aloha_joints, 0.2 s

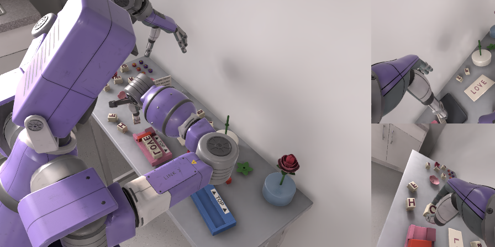R joints 114 5 -86 107 65 -64 35, 383 198 944, 0 0 -100, 35 94 0, 12, tips 15 28 124, 15 66 125, 6 43 70, -10 40 62. L joints 125 59 -61 106 85 -87 26, 523 220 1133, 0 0 -100, -93 36 0, 96, tips 15 12 123, 21 -106 124, 4 -106 125, -13 -107 122. Torso joints 385. Base. Camera 48 -531 1718, 42 56 -72, 81 -59 1
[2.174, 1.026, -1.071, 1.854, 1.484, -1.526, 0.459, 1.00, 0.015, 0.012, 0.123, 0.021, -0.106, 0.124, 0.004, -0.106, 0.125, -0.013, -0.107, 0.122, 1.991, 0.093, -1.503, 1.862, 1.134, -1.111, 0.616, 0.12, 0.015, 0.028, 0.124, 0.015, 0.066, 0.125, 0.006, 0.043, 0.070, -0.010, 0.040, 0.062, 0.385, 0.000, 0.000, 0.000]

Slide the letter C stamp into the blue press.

[2.175, 1.026, -1.071, 1.854, 1.484, -1.527, 0.459, 1.00, 0.015, 0.012, 0.123, 0.021, -0.106, 0.124, 0.004, -0.106, 0.125, -0.013, -0.107, 0.122, 1.998, 0.237, -1.467, 1.934, 1.376, -1.052, 0.242, 0.00, 0.016, 0.039, 0.121, 0.016, 0.055, 0.123, 0.006, 0.043, 0.067, -0.010, 0.040, 0.059, 0.385, 0.000, 0.000, 0.000]
